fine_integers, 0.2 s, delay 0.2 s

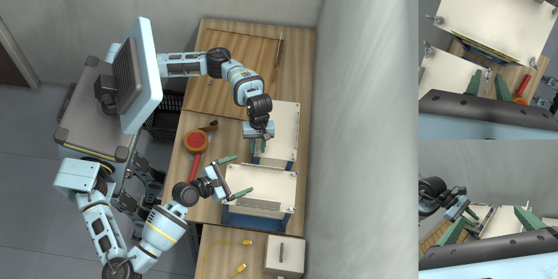R 527 -116 409, 75 61 -26, 60 -79 -14, 110. L 562 48 285, 9 -34 -94, -97 -24 -1, 31. Base. Camera 580 -702 1778, -12 45 -89, 98 22 -2
52701,-11600,40945,-20860,-5773,-15142,10971,56231,4814,28507,22846,-17821,4207,3057,0,0,0

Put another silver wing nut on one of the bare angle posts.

52691,-11608,40921,-20862,-5774,-15139,10971,53211,9467,31342,25365,-14730,4677,3057,-9,8,0
